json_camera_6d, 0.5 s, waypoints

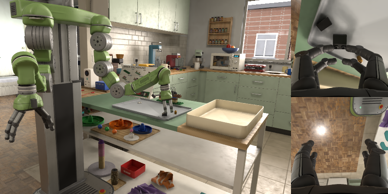R -434 132 816, -3 98 21, 61 -15 78, 126, tips 18 -74 147, 18 74 147, -18 74 147, -18 -74 147. L 148 99 1351, 17 97 19, 7 -21 98, 25, tips 18 21 131, 18 -21 131, -18 -14 129, -18 14 128. Base. Camera 407, 3 -98 -21
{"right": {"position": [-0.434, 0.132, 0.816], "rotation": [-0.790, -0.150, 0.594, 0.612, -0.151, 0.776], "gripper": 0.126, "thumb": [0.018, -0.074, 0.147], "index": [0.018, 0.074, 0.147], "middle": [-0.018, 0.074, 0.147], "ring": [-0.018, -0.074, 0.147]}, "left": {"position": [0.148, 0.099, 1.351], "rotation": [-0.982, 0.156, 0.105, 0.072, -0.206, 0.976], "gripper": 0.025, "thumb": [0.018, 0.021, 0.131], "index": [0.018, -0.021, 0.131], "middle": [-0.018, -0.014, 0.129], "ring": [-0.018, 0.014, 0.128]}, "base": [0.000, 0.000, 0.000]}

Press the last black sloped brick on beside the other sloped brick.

{"right": {"position": [-0.435, 0.132, 0.816], "rotation": [-0.790, -0.148, 0.594, 0.612, -0.151, 0.776], "gripper": 0.126, "thumb": [0.018, -0.074, 0.147], "index": [0.018, 0.074, 0.147], "middle": [-0.018, 0.074, 0.147], "ring": [-0.018, -0.074, 0.147]}, "left": {"position": [0.149, 0.090, 1.349], "rotation": [-0.982, 0.155, 0.105, 0.072, -0.207, 0.976], "gripper": 0.010, "thumb": [0.018, 0.013, 0.128], "index": [0.018, -0.011, 0.127], "middle": [-0.018, -0.011, 0.128], "ring": [-0.018, 0.012, 0.128]}, "base": [0.000, 0.000, 0.000]}
